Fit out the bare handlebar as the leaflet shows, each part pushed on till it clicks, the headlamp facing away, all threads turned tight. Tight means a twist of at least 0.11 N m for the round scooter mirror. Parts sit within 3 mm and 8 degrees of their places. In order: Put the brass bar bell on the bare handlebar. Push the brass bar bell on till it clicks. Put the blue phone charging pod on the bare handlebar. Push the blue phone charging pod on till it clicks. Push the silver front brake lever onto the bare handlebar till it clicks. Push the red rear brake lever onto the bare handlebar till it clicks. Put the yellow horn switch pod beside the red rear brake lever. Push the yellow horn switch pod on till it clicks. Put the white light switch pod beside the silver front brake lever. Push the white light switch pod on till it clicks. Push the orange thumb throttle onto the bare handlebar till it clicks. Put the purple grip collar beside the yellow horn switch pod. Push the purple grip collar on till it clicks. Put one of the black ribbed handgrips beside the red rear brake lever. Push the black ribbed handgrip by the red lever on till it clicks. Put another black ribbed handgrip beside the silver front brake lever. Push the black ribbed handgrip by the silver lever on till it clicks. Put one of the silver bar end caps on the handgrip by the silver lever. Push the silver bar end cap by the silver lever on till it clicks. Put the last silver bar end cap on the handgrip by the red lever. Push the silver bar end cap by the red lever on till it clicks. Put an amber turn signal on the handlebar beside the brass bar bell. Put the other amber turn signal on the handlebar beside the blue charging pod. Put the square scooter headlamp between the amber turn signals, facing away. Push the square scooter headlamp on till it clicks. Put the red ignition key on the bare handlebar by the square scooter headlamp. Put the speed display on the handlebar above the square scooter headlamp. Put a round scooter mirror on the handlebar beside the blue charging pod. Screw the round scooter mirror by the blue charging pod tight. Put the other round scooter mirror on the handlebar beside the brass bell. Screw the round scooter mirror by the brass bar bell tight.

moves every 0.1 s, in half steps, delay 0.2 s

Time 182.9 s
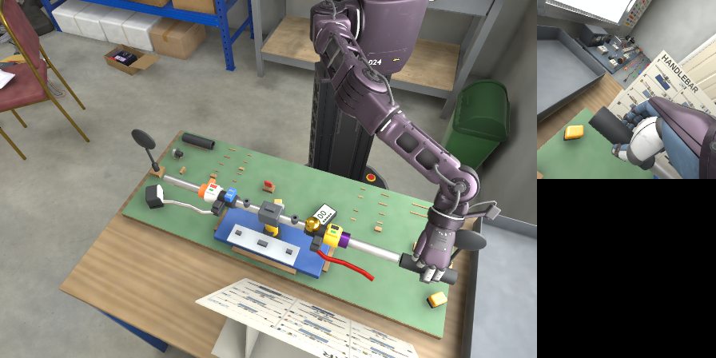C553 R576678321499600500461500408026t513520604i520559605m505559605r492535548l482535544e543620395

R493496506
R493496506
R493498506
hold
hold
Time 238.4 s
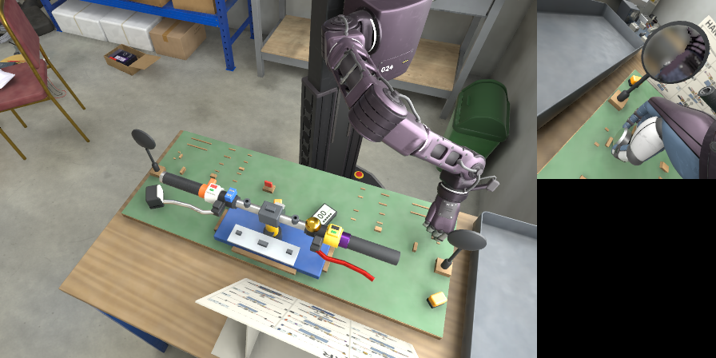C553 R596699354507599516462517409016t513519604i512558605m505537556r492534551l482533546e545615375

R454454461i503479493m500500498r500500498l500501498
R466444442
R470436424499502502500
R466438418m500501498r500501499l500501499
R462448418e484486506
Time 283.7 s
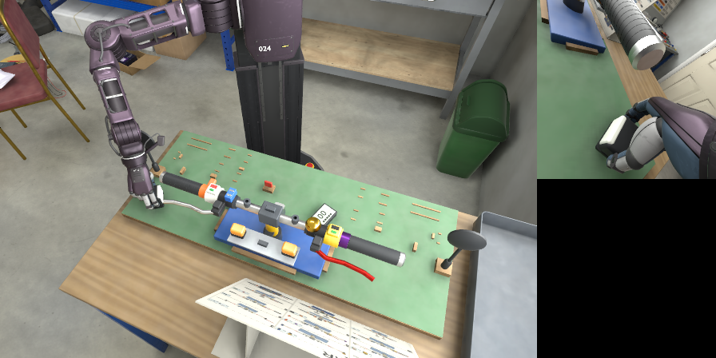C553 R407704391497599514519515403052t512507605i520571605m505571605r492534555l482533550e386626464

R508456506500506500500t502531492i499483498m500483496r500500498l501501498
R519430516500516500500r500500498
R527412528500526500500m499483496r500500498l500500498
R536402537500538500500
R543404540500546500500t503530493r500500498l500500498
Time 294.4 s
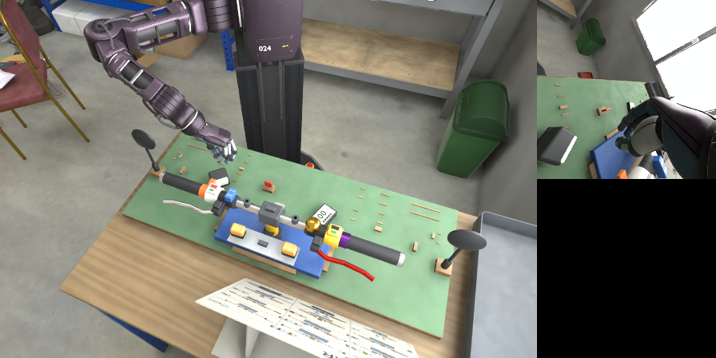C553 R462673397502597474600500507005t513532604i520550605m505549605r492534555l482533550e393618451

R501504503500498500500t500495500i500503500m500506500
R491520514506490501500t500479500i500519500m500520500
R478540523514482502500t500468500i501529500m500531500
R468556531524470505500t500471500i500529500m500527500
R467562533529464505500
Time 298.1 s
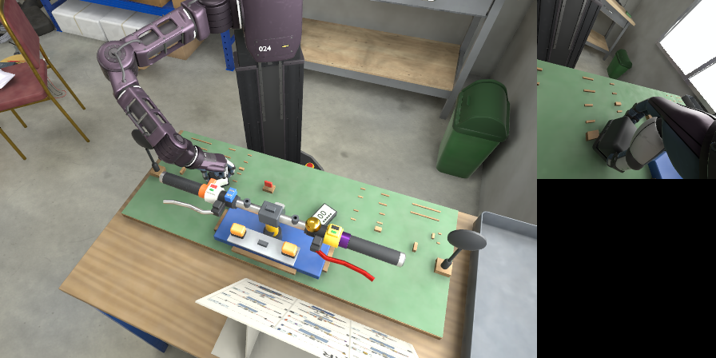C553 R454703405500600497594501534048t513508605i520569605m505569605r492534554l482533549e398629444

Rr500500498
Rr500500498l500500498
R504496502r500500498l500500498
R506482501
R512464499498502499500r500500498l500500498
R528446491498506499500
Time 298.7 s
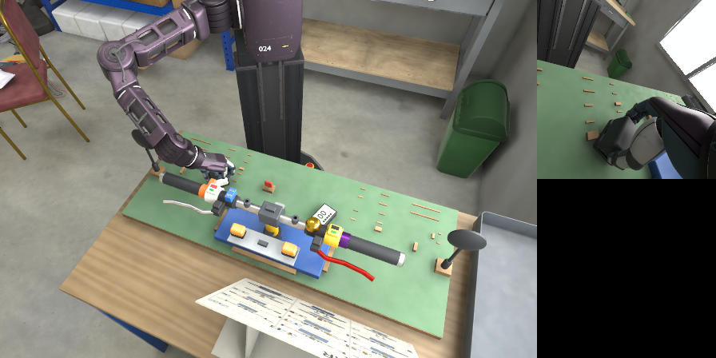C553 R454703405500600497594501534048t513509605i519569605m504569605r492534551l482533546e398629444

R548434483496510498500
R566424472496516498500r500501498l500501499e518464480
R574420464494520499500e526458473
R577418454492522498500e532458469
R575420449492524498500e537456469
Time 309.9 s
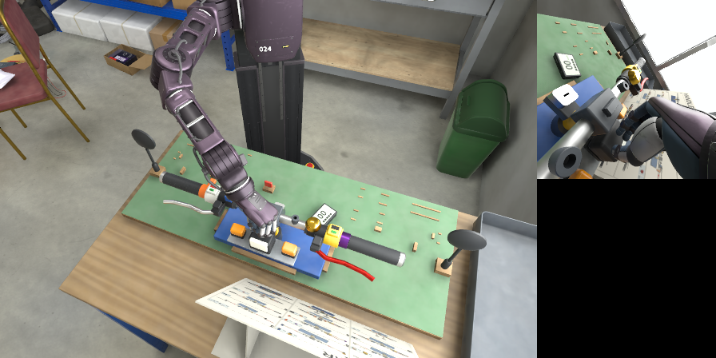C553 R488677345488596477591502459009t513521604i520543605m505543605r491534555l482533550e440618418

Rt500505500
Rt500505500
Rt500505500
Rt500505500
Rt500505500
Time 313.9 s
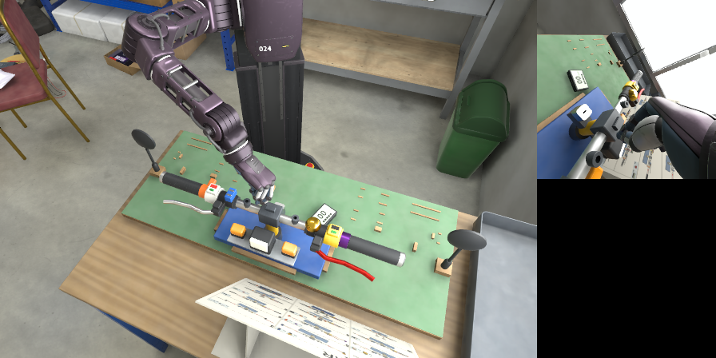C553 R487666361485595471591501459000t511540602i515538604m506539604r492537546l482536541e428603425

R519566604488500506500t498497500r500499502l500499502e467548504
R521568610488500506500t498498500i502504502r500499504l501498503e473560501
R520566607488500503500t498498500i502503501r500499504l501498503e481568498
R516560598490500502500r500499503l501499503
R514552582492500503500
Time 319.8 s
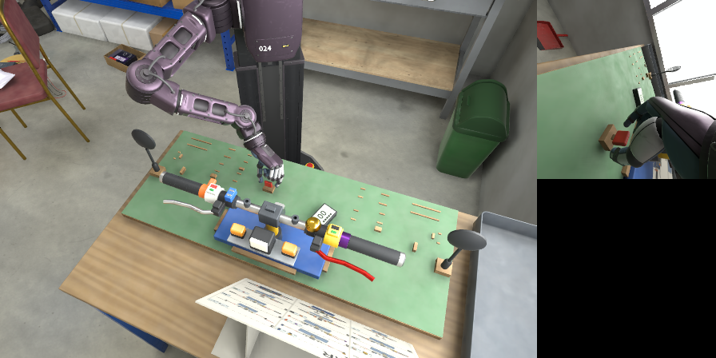C553 R491704399484589457592499462023t513515605i513564605m505537563r492534556l482533550e418633428

R501502498502502501500t500506500i500495500
R502500501t500505500i500495500
Rt500504500i500495500
Rt500504500i500494500
Rt499500500i500498500
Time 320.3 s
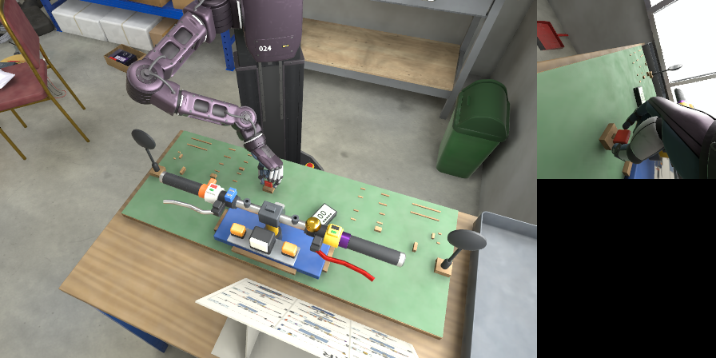C553 R491704399483589458592500461014t513521605i513559606m505537563r492534556l482533550e418633427

Rt500507498i500493498m500500499r500500499l500500499
Rt501514496i501487496m500500497r500500497l500500498
Rt502519494i502483494
Rm500500497l501500498
Rt502518494i503482494m500500497r500500498l501500498
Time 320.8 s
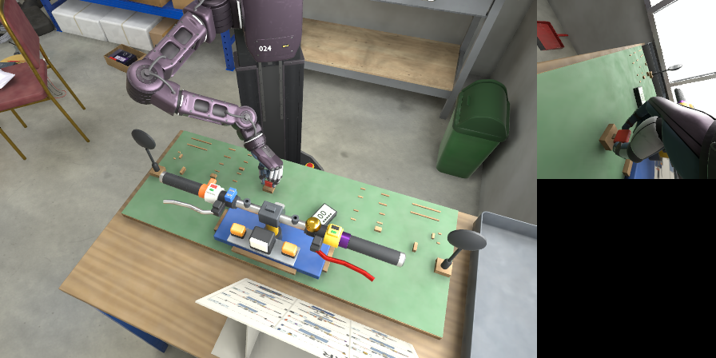C553 R491704399483589458592500461010t513524604i512555605m505537561r492534554l482533549e418633427

Rr500500498
R502494501m500500497r500500498l500500498
R502476501
R501456498m500500498r500500498l500500498
R503444488t501518494m500500498r500500498
R508444475
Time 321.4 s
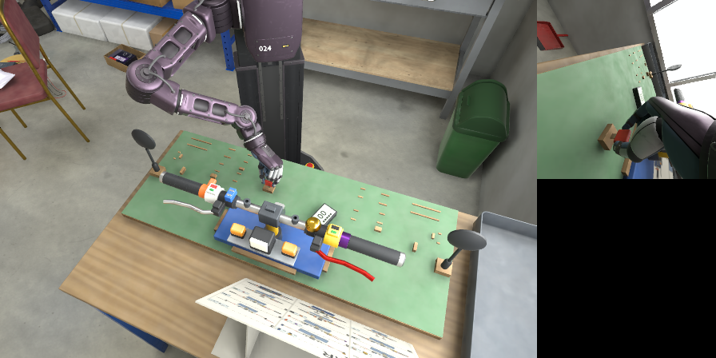C553 R491702399483589458592499461009t513524604i512555605m505537556r492534551l482533546e417630427

R515444450499500502500m500500498r500501498l500501498e516442490
R520440425e534436485
R522436411
R523436409497500501500
R522440415m500501499r499501499l500501500
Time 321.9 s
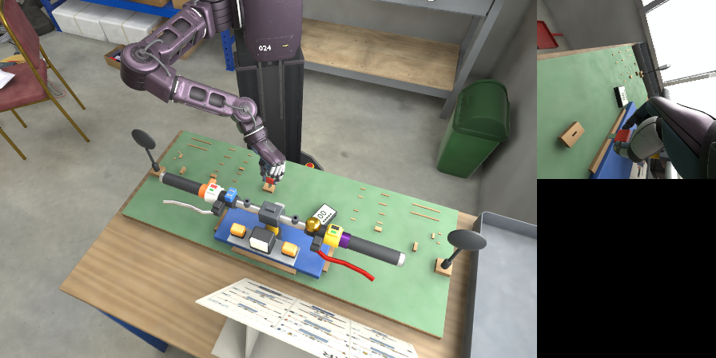C553 R493689389482589458592500461009t512524604i512555605m505537553r492534548l482534543e421619426

R517454431
R512476451
R509496471
R505506489
hold
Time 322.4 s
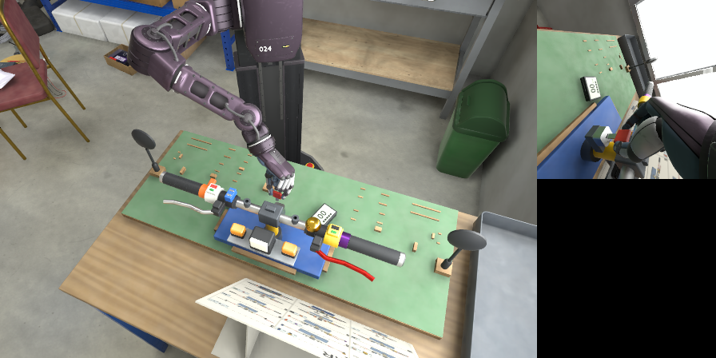C553 R498677369482589457592500461010t512524604i512555605m505538552r491535547l482535543e431608423

R502500501
hold
hold
hold
R497506507495500482500
R492510507491500467500
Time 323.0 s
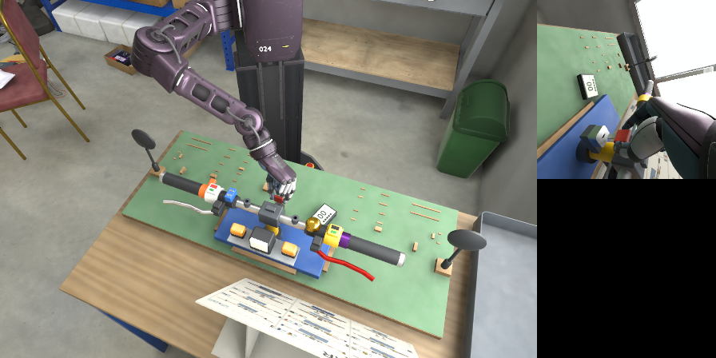C553 R499677368482588457592500461010t512524604i512555605m505538552r491535547l482535543e431609422

R488510503493500472500
R492504498497500488500
R504502502
R509500509
R505500504
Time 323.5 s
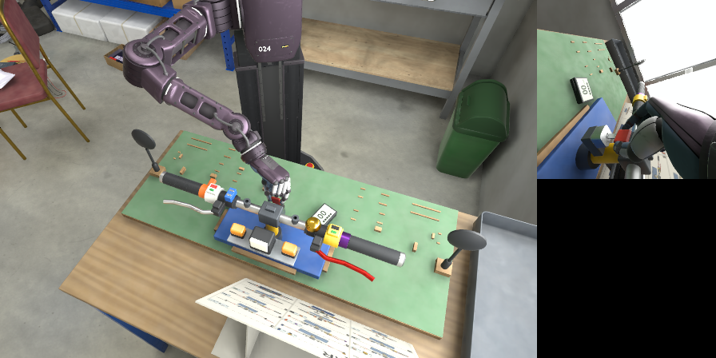C553 R497679368496589454591483461010t512524604i512555605m505538552r491535547l482535543e423618425

R497500496
R498500499
R503500508
R504500506
R499500497
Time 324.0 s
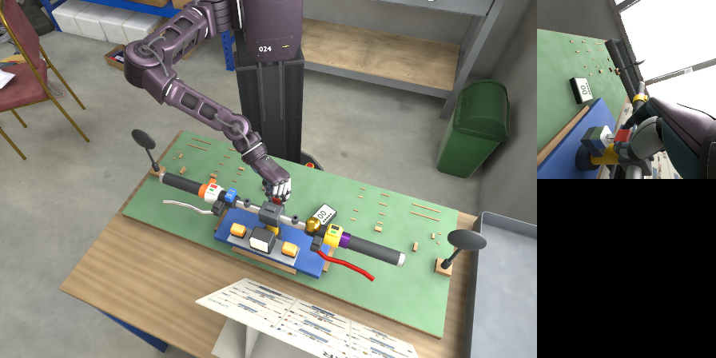C553 R497679368496589454591483461010t512524604i512555605m505538552r491535547l482535543e423618425

R500500500
R504498506
R505498504
R499498497
R500500500
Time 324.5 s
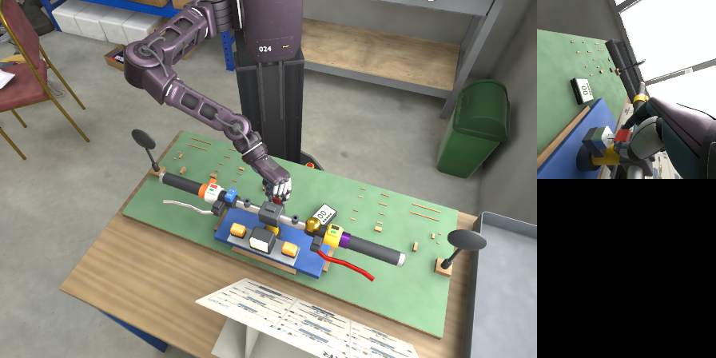C553 R498680368496589454591483461010t512524604i512555605m505538552r491535547l482535543e423618425

R503500508
R503500504
R500500496
R498500499
R499500506e500496500
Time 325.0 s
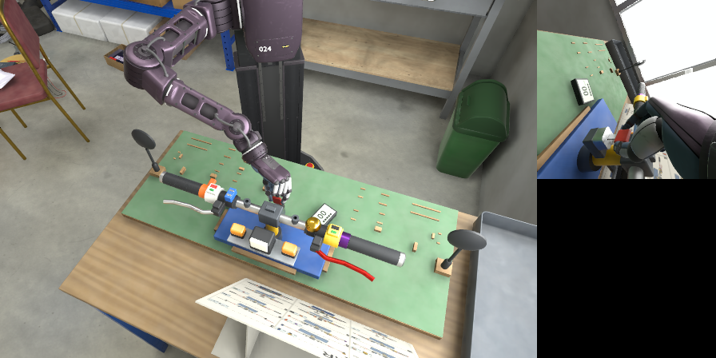C553 R497680368496589454591483461010t512524604i512555605m505538552r491535547l482535543e423619425

R498500508501500503500
R499500506502500505500
R503500504503500508500
R504502500506500512500
R508504497506500516500
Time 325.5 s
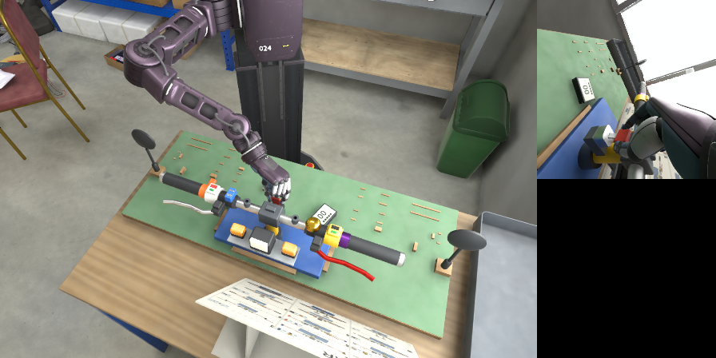C553 R497680368495589454591486461010t513525604i512555605m505538552r491535547l482535543e424616424

R510504498508500517500
R509500500
R505498503502500505500
hold
hold
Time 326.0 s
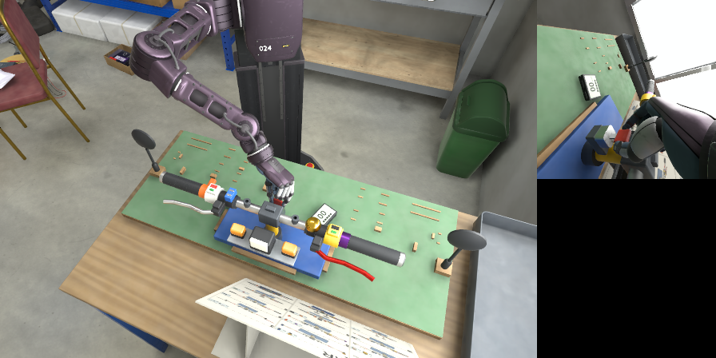C553 R498681368486590458592497461010t512524604i512555605m505538552r491535547l482535543e430611422

hold
hold
hold
hold
hold
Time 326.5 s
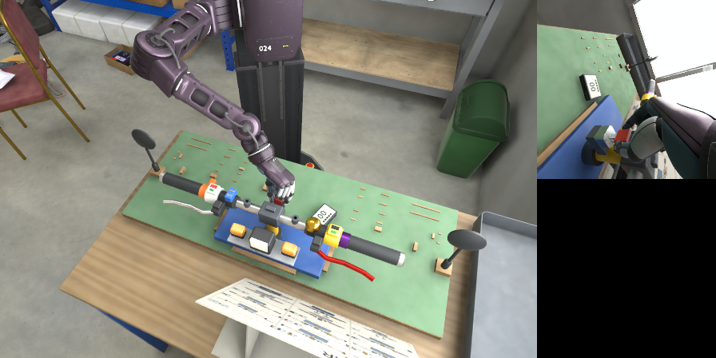C553 R498681368485590459592497461010t512524604i512555605m505538552r491535547l482535543e431611422

R503506504500502500500
R503514504
R501518503500502500500
R502516501
R501512503
R501512503
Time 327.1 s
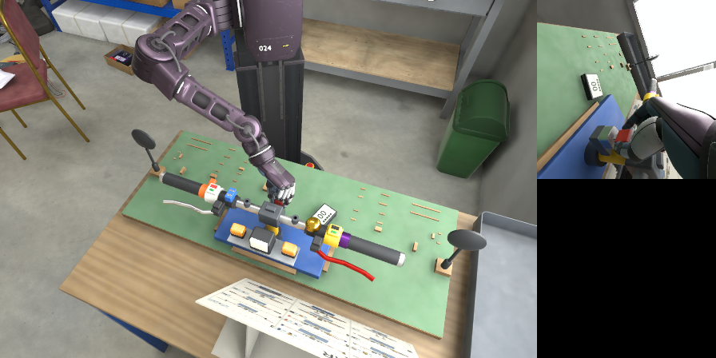C553 R498683368485590459592497460009t511525604i512555605m505538552r491535547l482535543e431613422

hold
R501508503
hold
hold
Rt503513497i502486496r500501499
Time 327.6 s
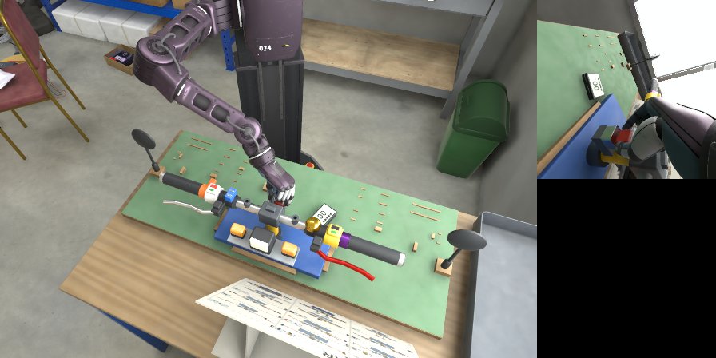C553 R498684368485590458592497460009t510525604i512555605m505538552r491535547l482535543e431614422

Rt501504499i501495499r500501500
Rt500499500i500501500r500499500
Rt500497500i500503500r500499500
Rt500495500i500505500
Rt502493500i500506500m500499504r500500503l500498502
Ri500504500m500498506r500499503l500499502
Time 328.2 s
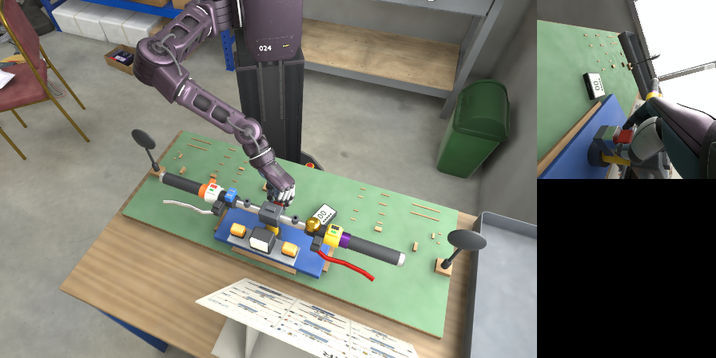C553 R498685368485590459592497460013t510522604i512558605m505538552r491535547l482535543e431615422

Rt502497500m500499507r500499506l500498505
R503496504m500500505l500500503
R505482509t501500500m500500504
R508464517m500500502r500500502l501500501
R508450517m500500502r500500502l501500501e498460508
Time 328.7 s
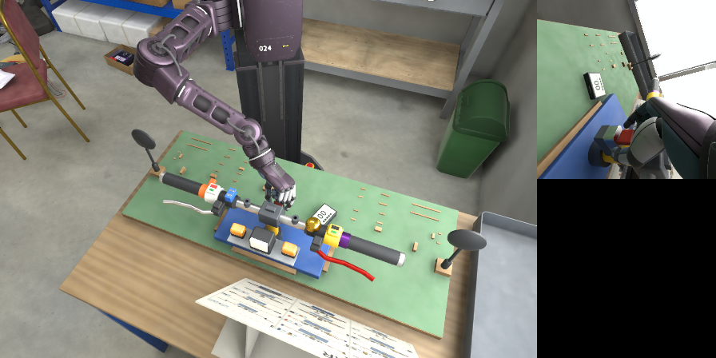C553 R498685368484590459592497460021t512516604i512563605m505536560r491534553l481533547e431614422

R505448513l500500501
R503450504l500500501
R499452493l500500501
R497450488
R497448488e493480510
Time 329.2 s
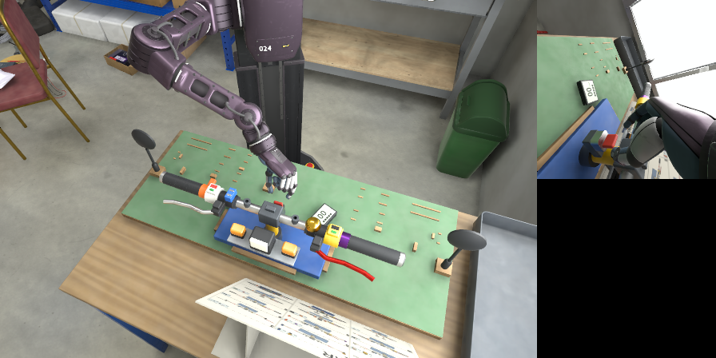C553 R499674371485590459592497460021t512516604i512563605m505536562r491534555l482533549e430607423

R499464493
hold
hold
hold
hold
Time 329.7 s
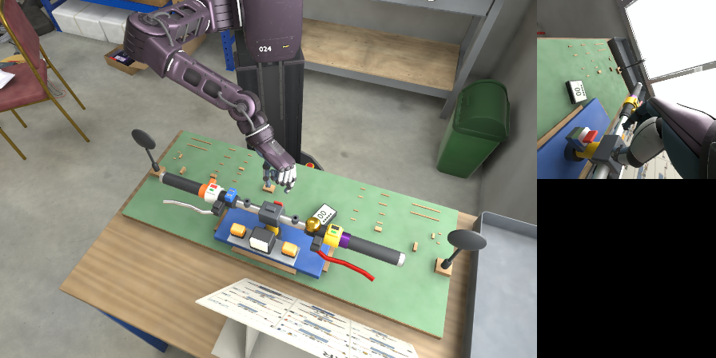C553 R498665368485590459592497460021t512516604i512563605m505536562r491534555l482533549e429602425

hold
B501502499
B502509498
B504520495
B507531491
B510541488
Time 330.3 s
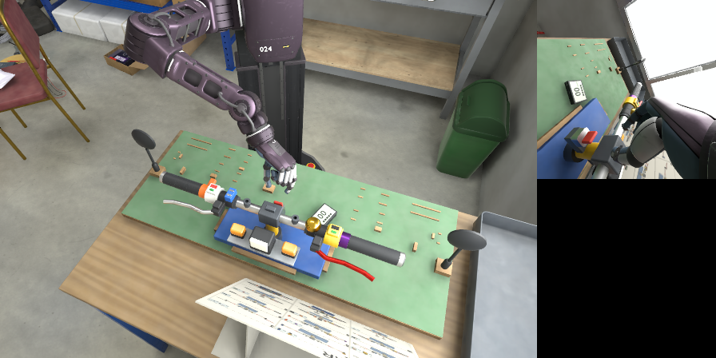C553 R500665368485590459591497459021t512516604i512563605m505536562r491534555l482533549e433602425

B512549486
R502500501 B514556485
B515562483
B516565482
B516567481
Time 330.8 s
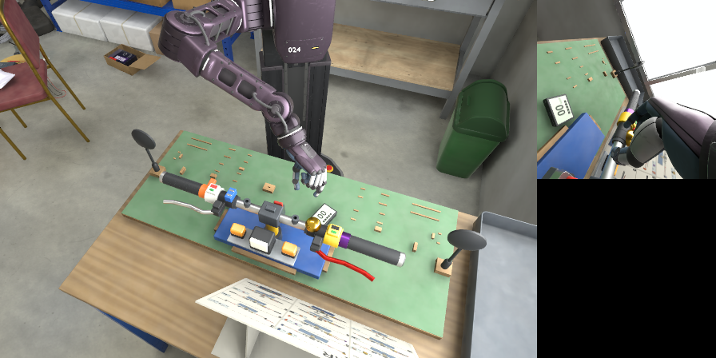C553 R520665364482590460589497455021t512516604i512563605m505536562r491534555l482533549e455602425

B517569480
B517567481
B516564482
B514559483
B512552485
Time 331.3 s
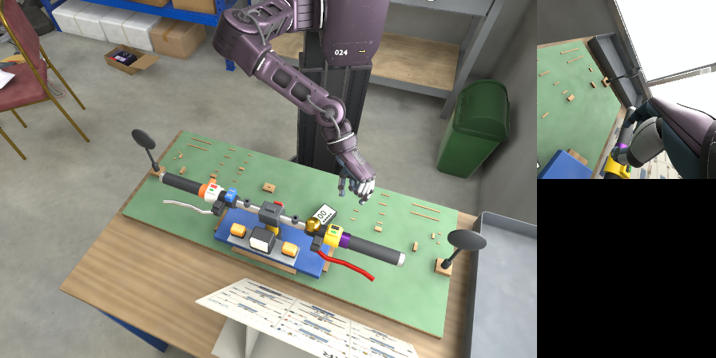C553 R546665358479590461586497449021t512516604i512563605m505536562r491534555l482533549e484602423

B511545487
B509537490
B506526493
B504516496
hold
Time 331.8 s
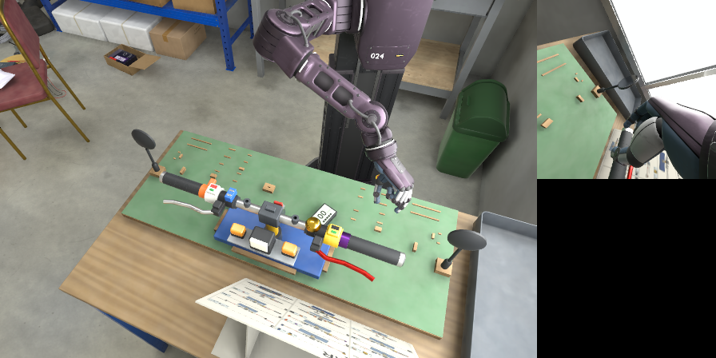C553 R561665353478590462583498445021t512516604i512563605m505536562r491534555l482533549e500602422

hold
hold
hold
hold
hold
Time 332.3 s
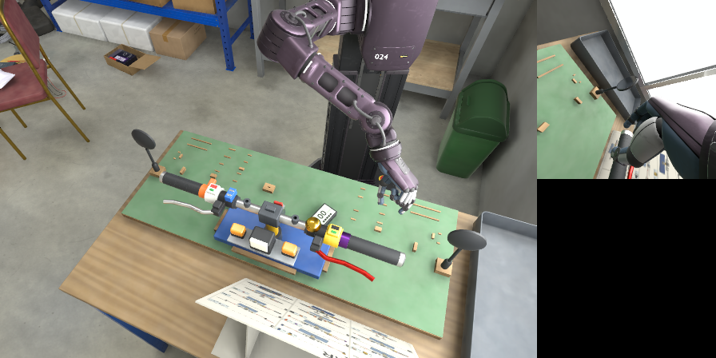C553 R561665353478590462583497445021t512516604i512563605m505536562r491534555l482533549e504602421

hold
hold
R491510509501510498500
R481520517504524497500
R469530523504540495500
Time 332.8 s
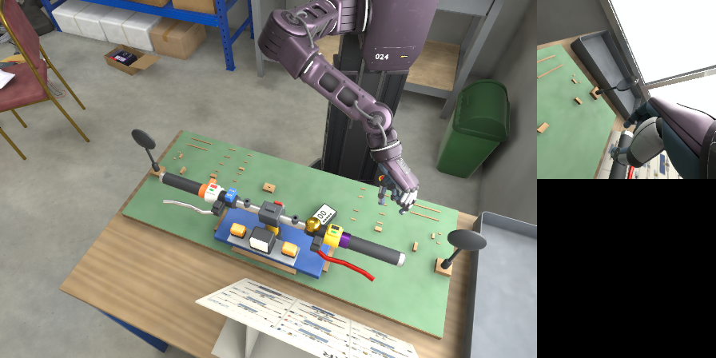C553 R561666353477590463582497443021t512516604i512563605m505536562r491534555l482533549e503603421

R464534525504550495500
R465534523505558494500
R467534524506562492500e501522494
R469534523504564491500e503518493
R470532521504564491500
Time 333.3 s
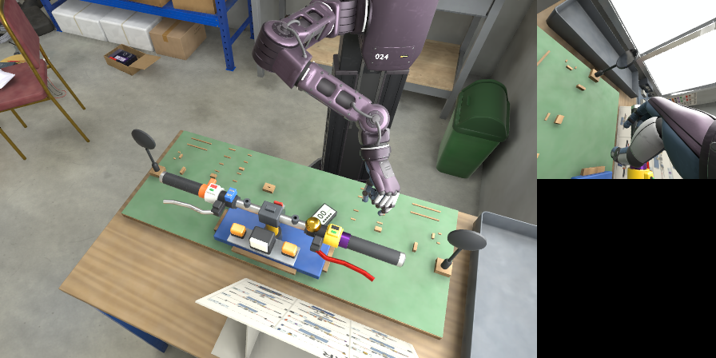C553 R553674358470592477555497416021t512516604i512563605m505536562r491534555l482533549e500608421

R470532521502564490500
R468530520502564490500
R467530522500564491500e514510489
R467528522498564490500e524490487
R465528523498564490500e527470489
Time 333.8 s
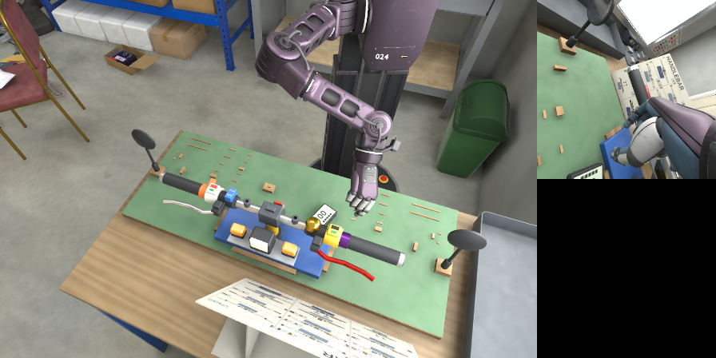C553 R544683364472596498496497400021t512516604i512563605m505536562r491534555l482533549e502614419

R462530524498564490500e525480490
R461532526495562491500e519488492
R461534526494558493500e518496491
R467536522495546496500e518498491
R479534517497536496500e513508491
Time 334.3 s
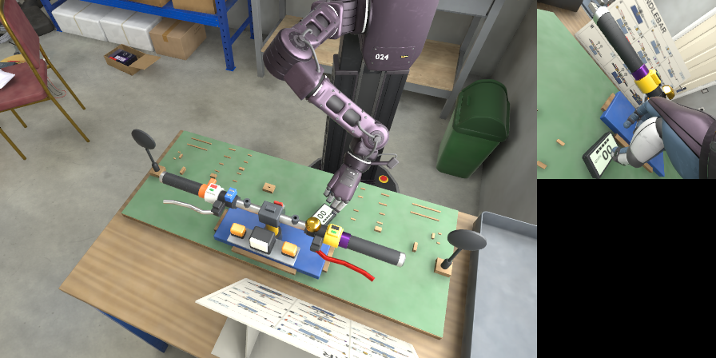C553 R535690370481598507450497414021t512516604i512563605m505536562r491534555l482533549e506611417

R490522511499520497500
hold
hold
hold
hold
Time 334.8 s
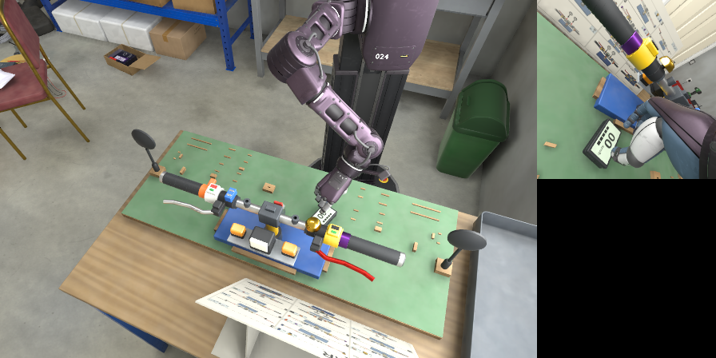C553 R531696373485598510432497426021t512516604i512563605m505536562r491534555l482533549e509612415

Rt500499501i500501501m500500501
Rt500494501i501508501m500501510
R502500501t500484501i502516500m499510527
Rt501478499i505520499m498533539
Rt501479498i505518498m500550532
Ri505511498m501540515
Rm502525502
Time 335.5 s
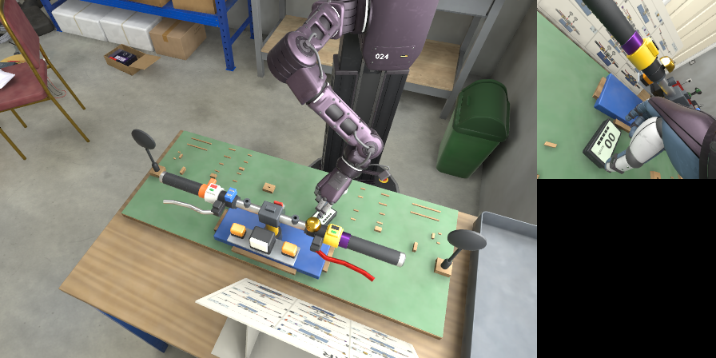C553 R531696373485598510433497426067t513495605i517585605m504564603r491534555l482533549e509612415

hold
hold
R499514502t500504501i501498500m500497500l501499501
R497530501t500516504i500492502m500490501r500500498l501500499
R497540501t500502501i501500500m500498500r501500500l500500501
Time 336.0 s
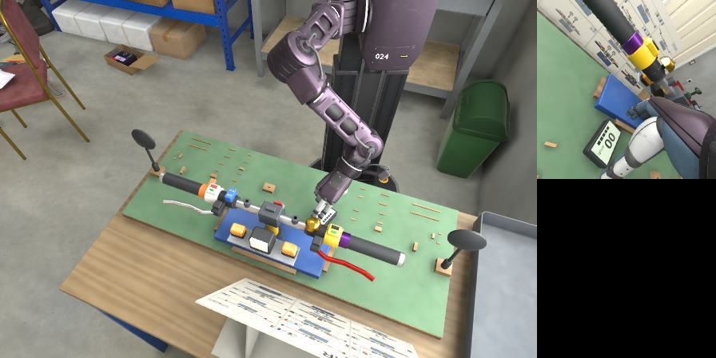C553 R531697373485598510433497426081t513490603i520586605m505588605r491534555l482533550e509612415

R499538502498500499500i500504499m500502500r500500501
R501536503r500500501
R501534503
R501520503
R501508503
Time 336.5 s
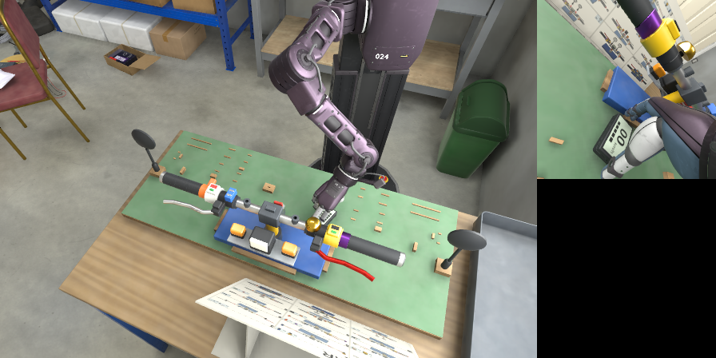C553 R530707373485598509432497426081t513493604i520586605m505587605r492534556l482533550e509619414

hold
hold
R502504501t500506500i500496500m500495500e503498499
R502506501e503498499
R501506503501500498500t500506500i500496500m500494500e503498499
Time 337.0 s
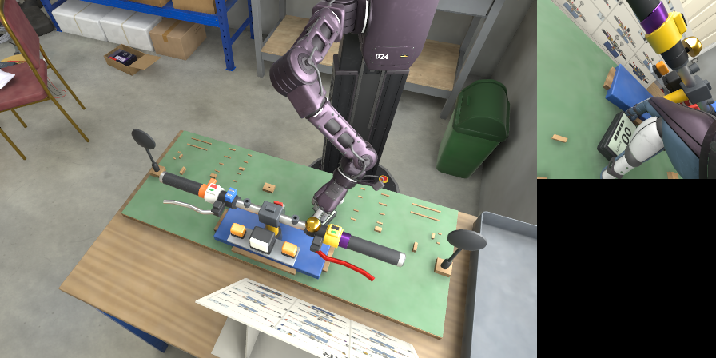C553 R530708373485599509432496426081t513493604i520586605m505587605r492534556l482533551e510620414

Rt500505500i500496500m500493501e497504501
Rt499506500i500495500
Rt499506500m500493501
Rt500501500i500501500
hold
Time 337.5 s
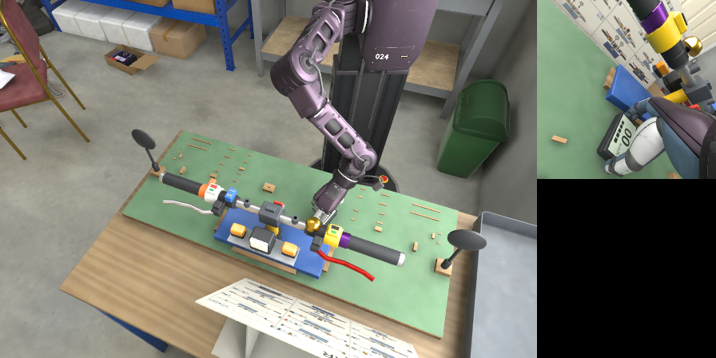C553 R530708372485599508433496426070t512501604i520580605m505586604r492534556l482533551e510620414

hold
Rt500515500i500492501m500492501r500500499l501500499
Rt501529498i499484501m500484501r500500497l501500498
R501502503t503539493i499478500m500478500
R499486502503494499500i498477500l500500498
